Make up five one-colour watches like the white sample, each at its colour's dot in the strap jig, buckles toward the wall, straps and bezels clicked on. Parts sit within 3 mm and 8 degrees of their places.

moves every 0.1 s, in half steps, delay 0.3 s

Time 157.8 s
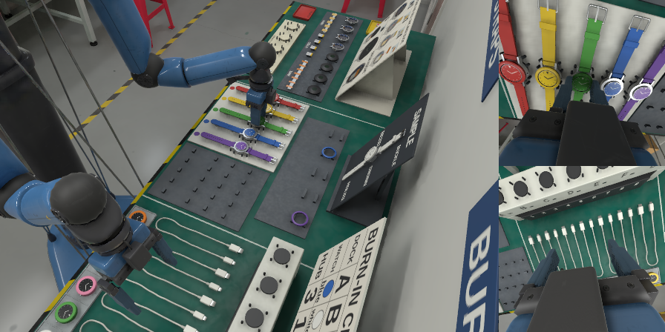C551 R460668317533592481450500413094e385661361 L513706467500600500458500409035e435662468

L594500445495500488500
L597500445495500488500
L595498444495500488500
L593498444495500488500
L593500444495500488500
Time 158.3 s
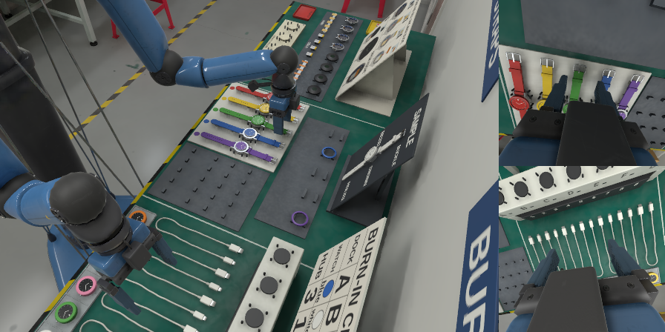C551 R460668317533592481450500413094e384661361 L535704454509599496458500409053e453656464

L590502447495500488500
L570508459495500491500
L546512476496500492500
L523508488
hold
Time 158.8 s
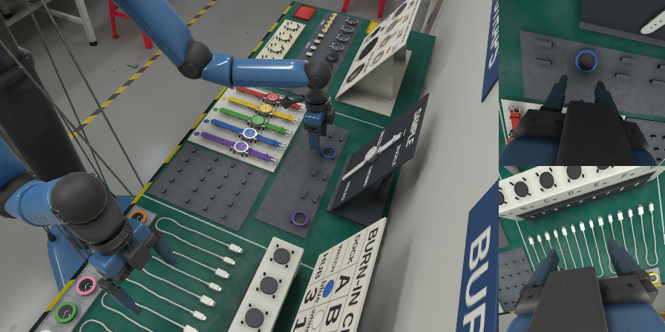C551 R460668317533592481450500413094e384661361 L560705439519598491458500409053e471644458

hold
hold
L499510502
L497522503
L499524502
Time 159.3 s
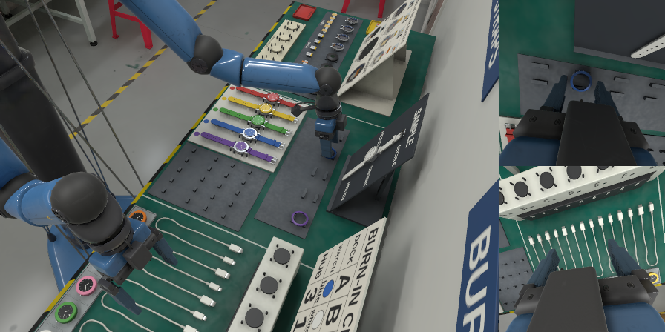C551 R460668317533592481450500413094e384661361 L564706437522597490458500409053e473642457

L500518500
L501508498
hold
L500500500
L500500500500500500460
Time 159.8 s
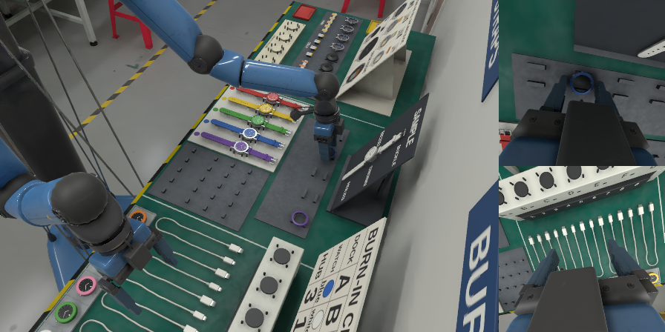C551 R460668317533592481450500413094e384661361 L564711437522597490458500409053e474641457

L500500500500500500460
L500500500500500500460
hold
hold
L499498502500500500460
L499498502500500500490
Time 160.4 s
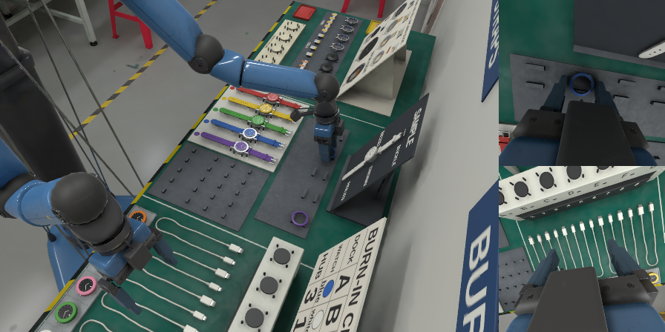C551 R460668317533592481450500413094e384661361 L564712437522597490458500409044e474641457

L500500500500500500490
L500500500500500500490
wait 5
L500482500
L494464501
L468462507
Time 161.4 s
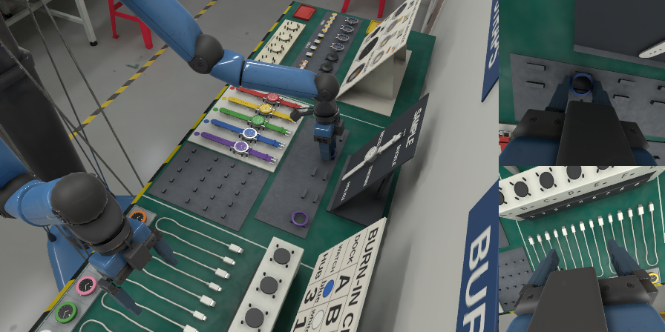C551 R460668317533592481450500413094e384661361 L564712437522597490458500409043e474641457

L438468519
L413478527
L398488530
L392496531
L392500533
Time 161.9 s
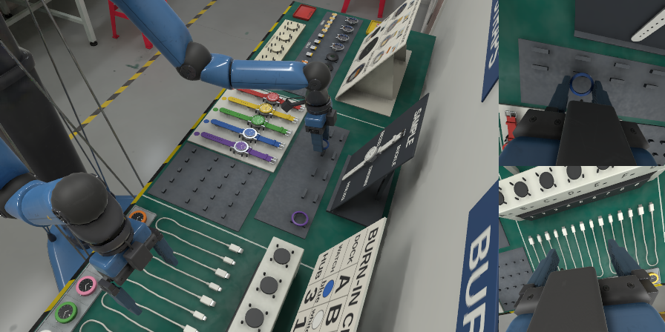C551 R460668317533592481450500413094e384661361 L553703440522597490458500409043e461651460

L392502533
L394502532
L392506531
L398512530
L420520525
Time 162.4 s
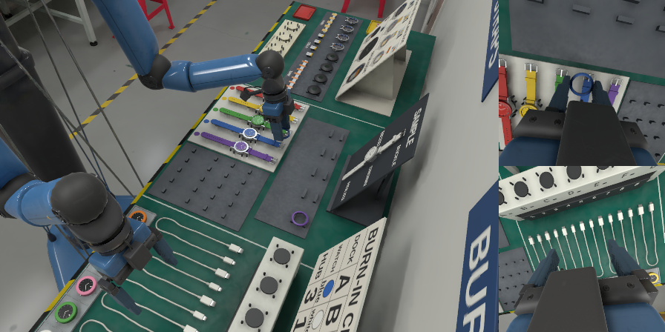C551 R460668317533592481450500413094e384661361 L523702449522597490458500409043e433662465

L448524517
L475518508
hold
L500500500
hold
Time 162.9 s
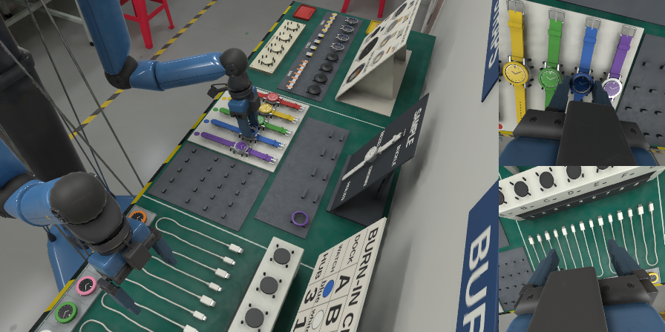C551 R460668317534592481450500413094e384661361 L505707454522597490458500409043e414664468

hold
L498502499
L498506499
L499506502
L500508500
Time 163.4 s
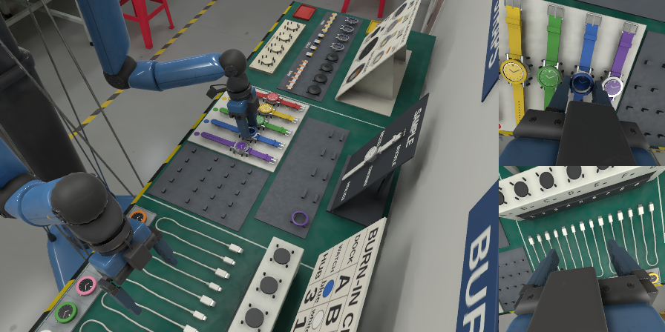C551 R460668317533592481450500413094e384661361 L505707454522597490458500409043e414664468

L500512500
L500512500
L499504502
L499500502500500500510
L500498500499500502506
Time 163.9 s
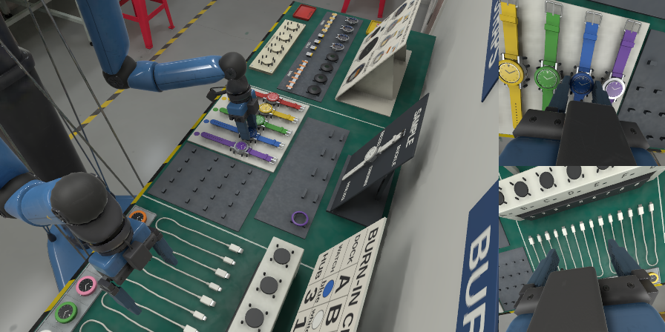C551 R460668317534592481450500413094e384661361 L505709454522597490458500409043e413664468

hold
hold
hold
hold
L500498500502500501500
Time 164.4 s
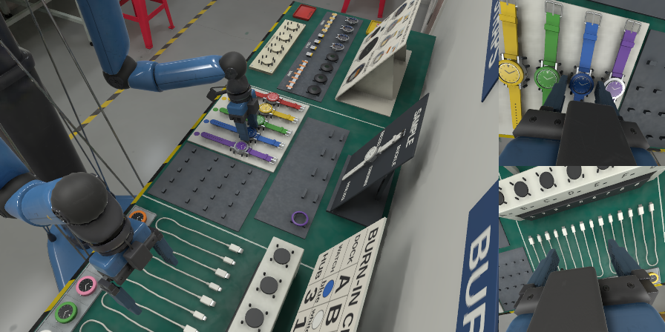C551 R460668317533592481450500413094e384661361 L505709454521597490458499409053e413664468

L500494500507500511500
L502488501512500523500
L503490500513500529500
L501494498511500527500
L500496500507500516500
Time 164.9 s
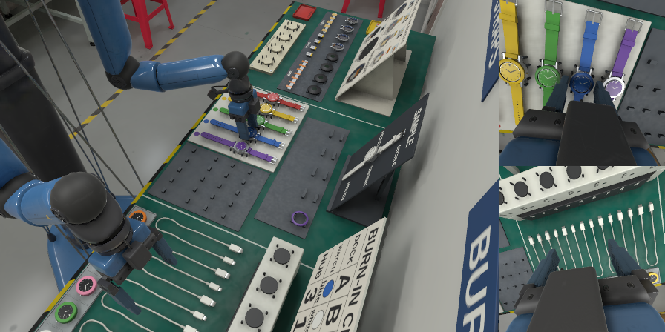C551 R460668317534592481450500413094e384661361 L504707454513599494458500409049e419664467

L500498500503500505500
hold
L498498499500500500486
hold
hold
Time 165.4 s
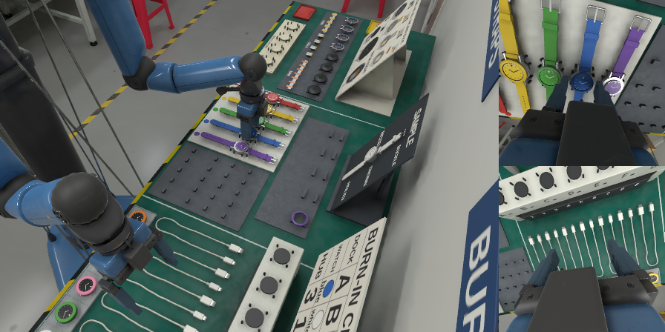C551 R460668317533592481450500413094e384661361 L505707454500600500458500409049e427663466

hold
hold
hold
L499500502
L499508502
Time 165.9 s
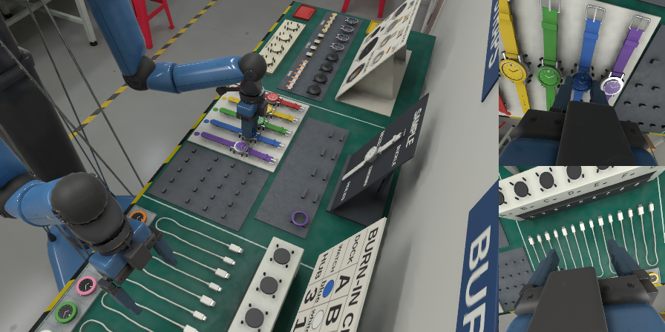C551 R460668317533592481450500413094e384661361 L505707454500600500458500409035e427663466

L500516500
L500520500
L500528500
L500528500
hold
L500528500
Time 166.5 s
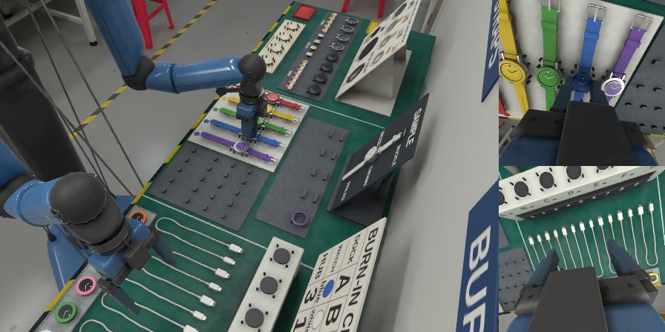C551 R459668317534592481451500413094e384661361 L505708454501600500458500409035e427663466

hold
L500524500
L500504500
L504484495
L514476470498500499500
L524478442497500495518
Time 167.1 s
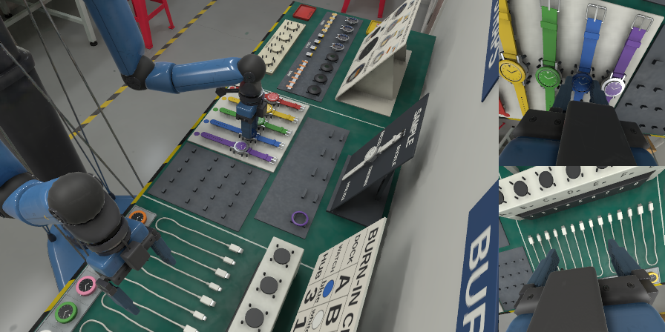C551 R459668317534592481450500413094e384661361 L505708454500600500458500409035e427663466

L531488422498500493500
L536496408496500492500
L539500405496500492500
L542500405495500491500
L543500403494500492500
